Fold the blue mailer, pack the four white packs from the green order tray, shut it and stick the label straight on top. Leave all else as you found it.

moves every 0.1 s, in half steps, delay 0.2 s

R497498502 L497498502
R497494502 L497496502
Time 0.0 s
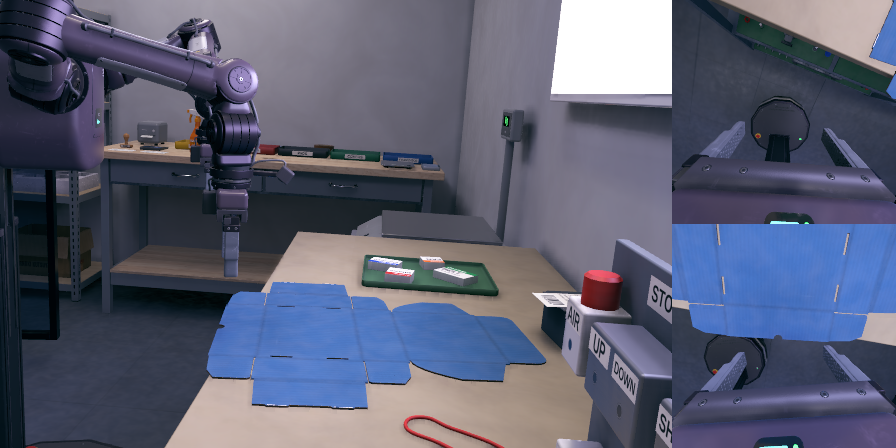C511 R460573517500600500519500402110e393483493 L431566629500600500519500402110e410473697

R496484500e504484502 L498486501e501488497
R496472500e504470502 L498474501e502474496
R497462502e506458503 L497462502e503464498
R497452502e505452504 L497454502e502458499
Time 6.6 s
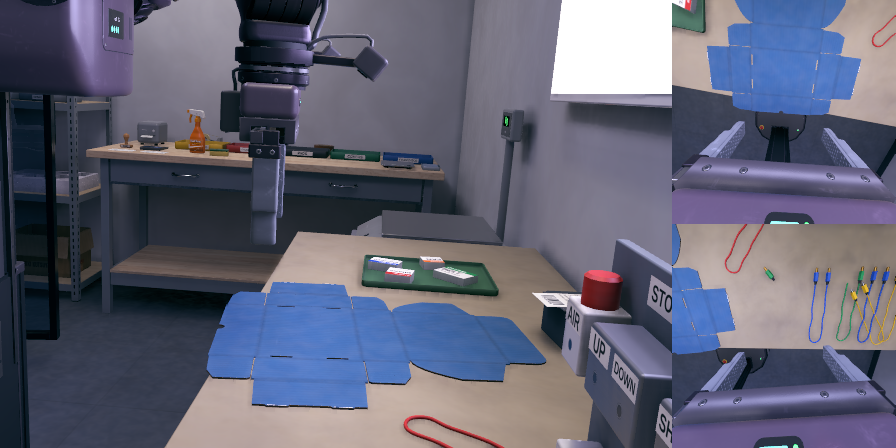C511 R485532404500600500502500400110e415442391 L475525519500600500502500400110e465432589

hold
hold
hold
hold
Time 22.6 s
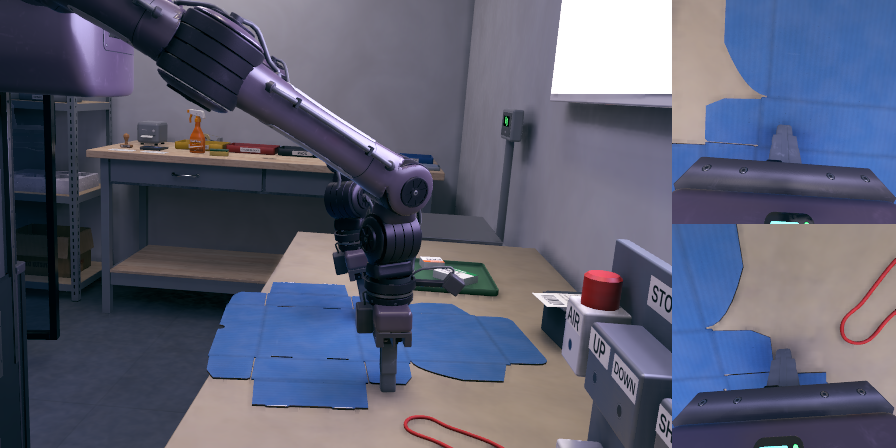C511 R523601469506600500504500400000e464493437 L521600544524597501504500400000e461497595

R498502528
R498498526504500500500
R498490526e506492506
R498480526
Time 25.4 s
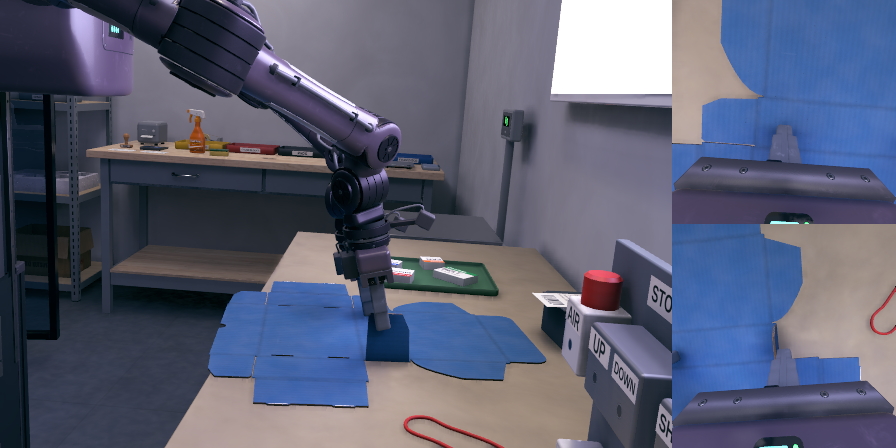C511 R522587492524597501504500400000e465490436 L521600544524597501504500400000e461497594

R498532532
R498538526e505514540
R499536516
R499530508
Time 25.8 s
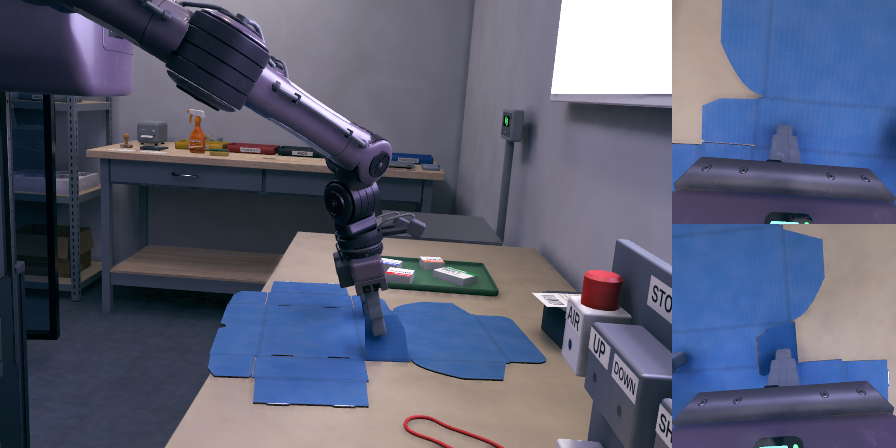C511 R522593500526597501504500400000e465494443 L521600544524597501504500400000e461497594

R498518502
R498508500
hold
R498508500
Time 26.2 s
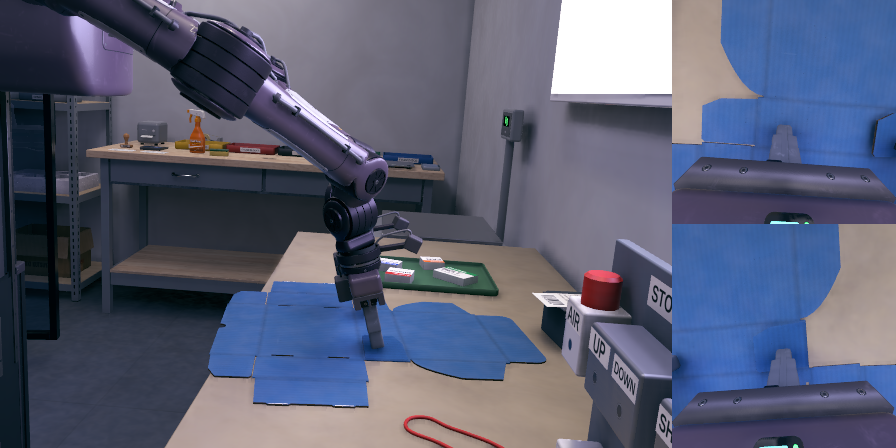C511 R522599502526596501504500400000e465496447 L521600544524597501504500400000e461497594

hold
hold
R498510500 L497496516
R498512500 L497482540500500506500
L501478572499500512500
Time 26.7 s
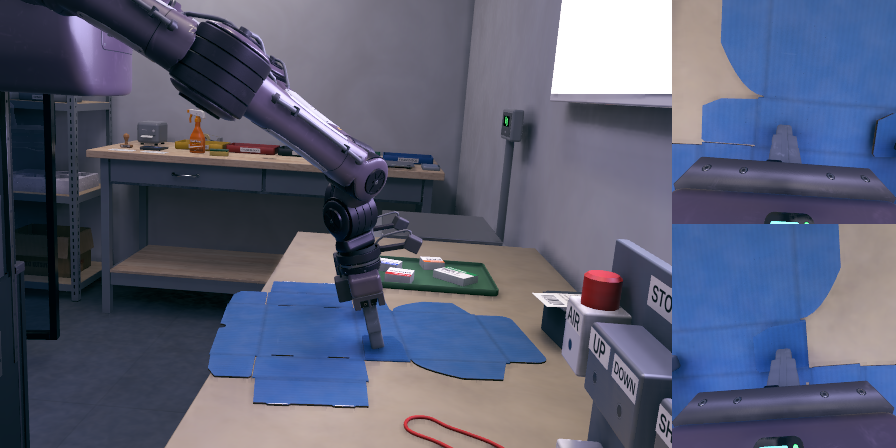C511 R522599502526596501504500400000e465496447 L521600545524597501503500400000e461497594

L497486596499500516500e495476542
L496496608499500516500e495478538
L496504604499500518500
L496512582499500516500
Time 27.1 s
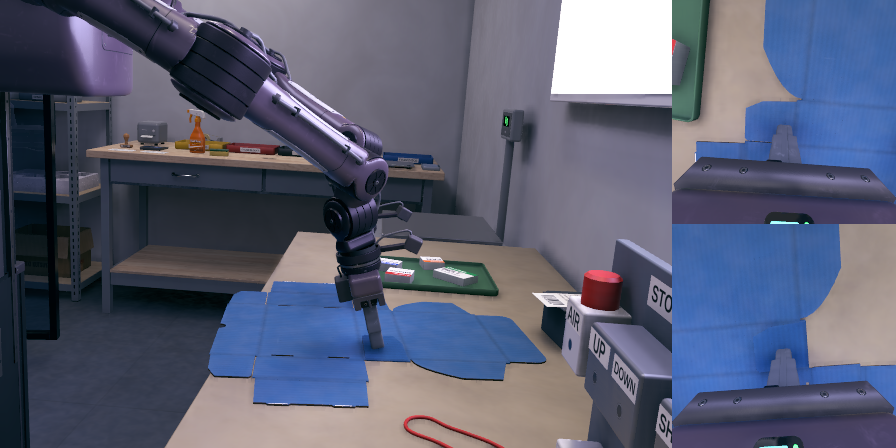C511 R522599502526597501504500400000e465496447 L520597562515599501503500400000e460493602

L498518556499500510500
L498520528
L498518504
L499510486
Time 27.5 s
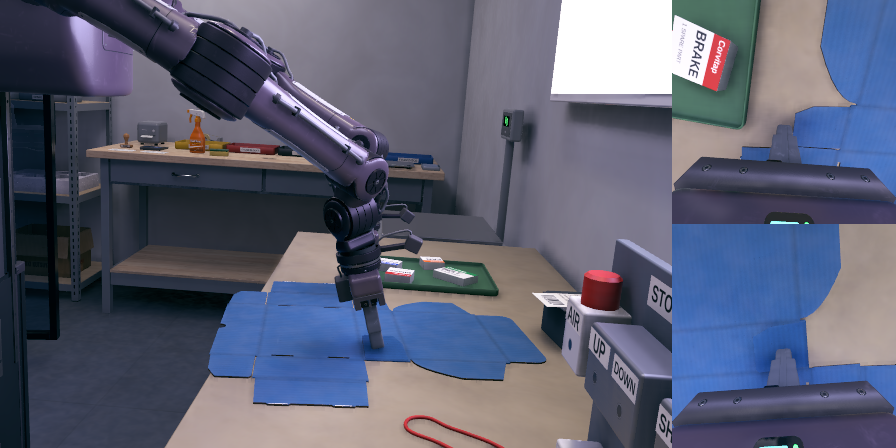C511 R522599502526597501504500400000e465496447 L520600578506600500503499400000e458492606

L500504476
L498504468
L498504468
L500502476
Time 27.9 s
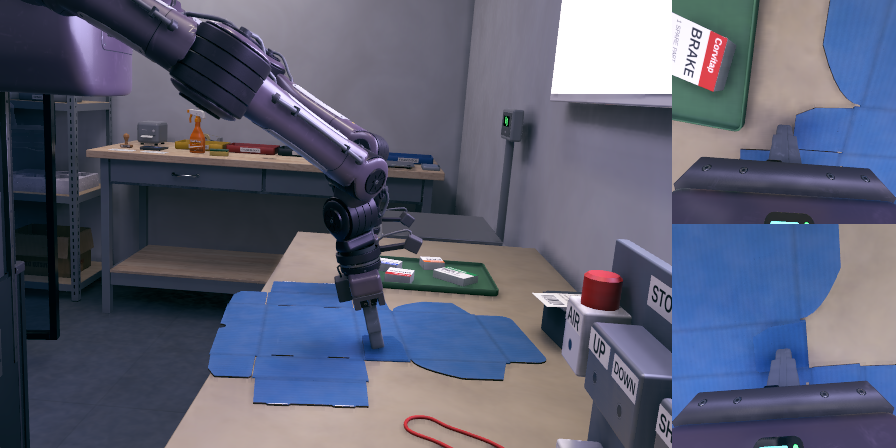C511 R522599502526597500504500400000e465496447 L520601577506600501504500400000e459493604

L500498476
L500490478
L500480478
L500470478
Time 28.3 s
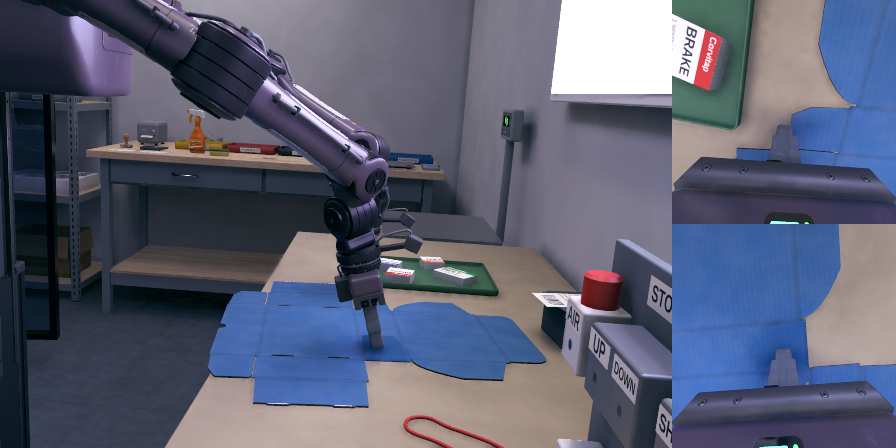C511 R522599502526597500504499400000e465496447 L520601576505600502504502400000e459494603

L500464476
L500462474
L500468478
L498490502e502492506
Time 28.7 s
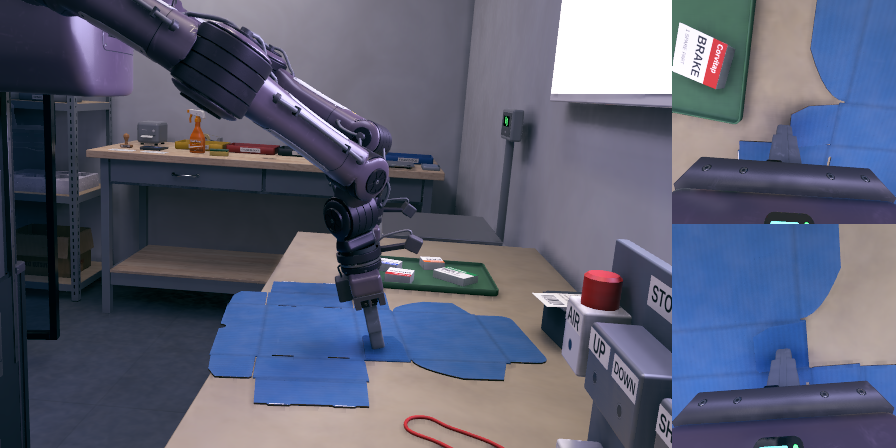C511 R522599502526597500504499400000e465496447 L520595575506600502504501400000e459491605

L498516526e498500506
L498540526
L498550506
L499534490500500500500
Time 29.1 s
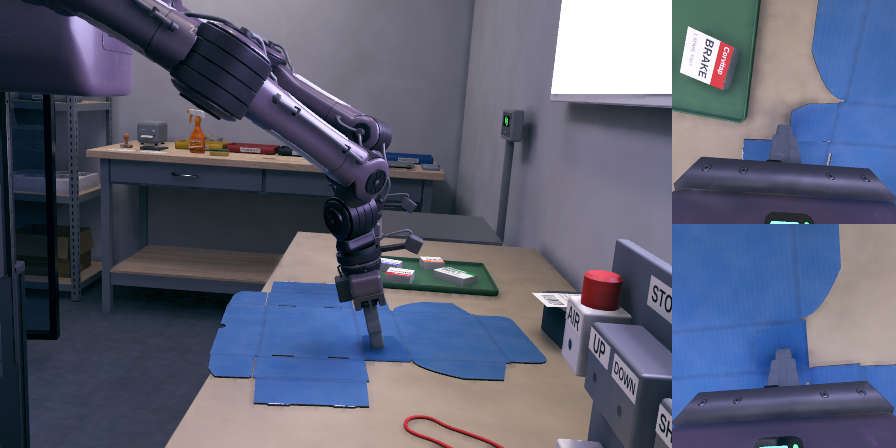C511 R522599502526597501504500400000e465496447 L520595577506600500503500400000e459490608

L499508482
L501484484500500496500
L499470484499500492500
L499464480499500490500
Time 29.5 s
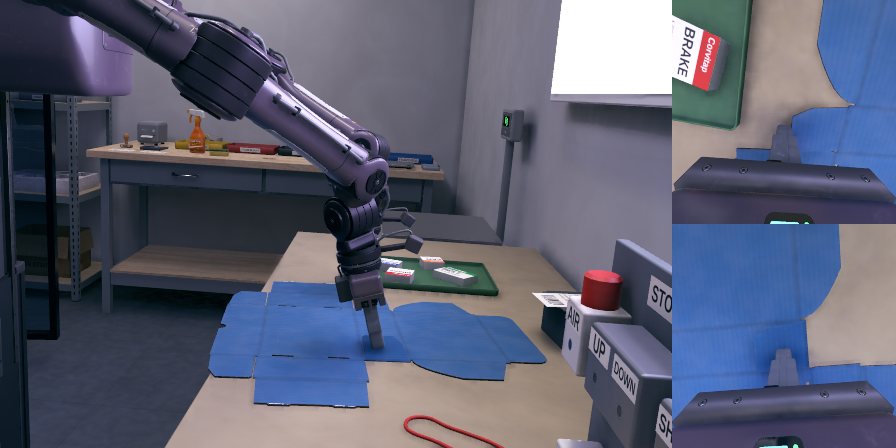C511 R522599502526597501504500400000e465496447 L520600576506600501504500400000e459493604

L500462476499500492500
L499462466499500492500
L499464458501502490500
L500470452499502492500
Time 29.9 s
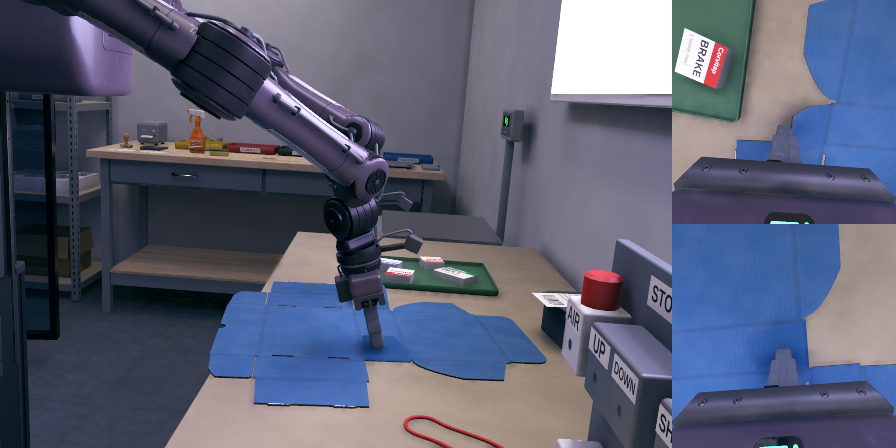C511 R522599502526597500504499400000e465496447 L520593573512599500504500400000e457490610

L500480446499500492500e509494489
L500490444499500492500
L500494446501500492500
L499504454501500492500
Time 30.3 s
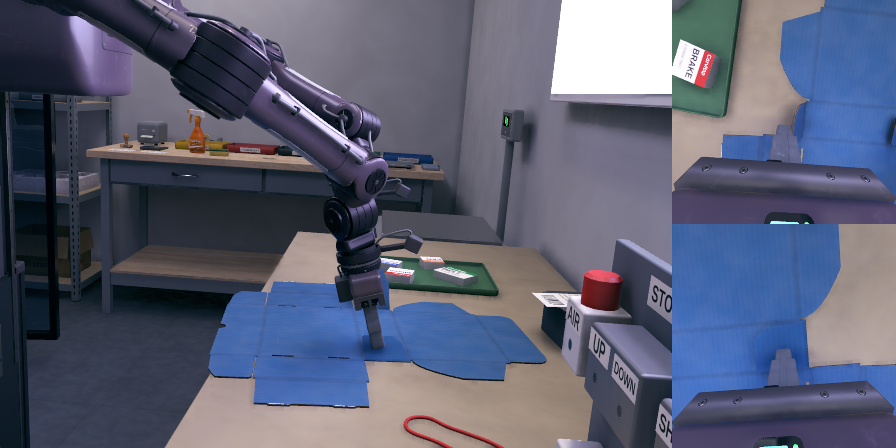C511 R522599502526596501504500400000e465496447 L520587563520598501504500400000e458489610

L501514458499500492500
L501522462500500494500
L501528462
L501534466
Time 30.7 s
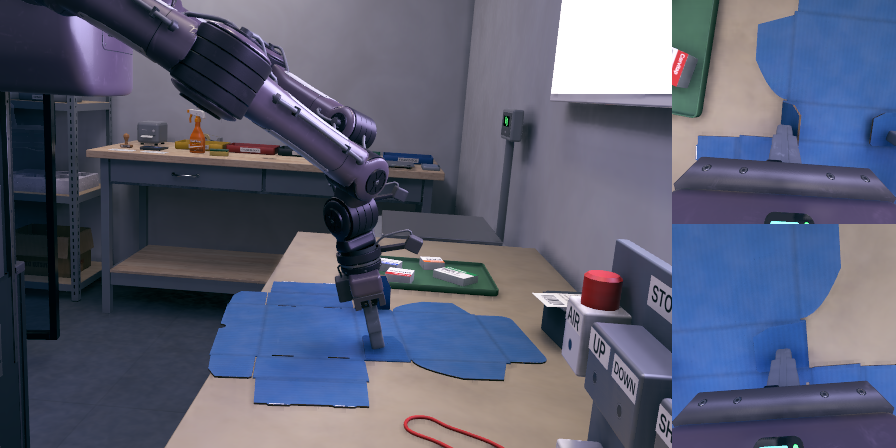C511 R522599502526597501504500400000e465496447 L521588552525597501504500400000e459491606

L500536474
L499536484
L499530492
L498518498
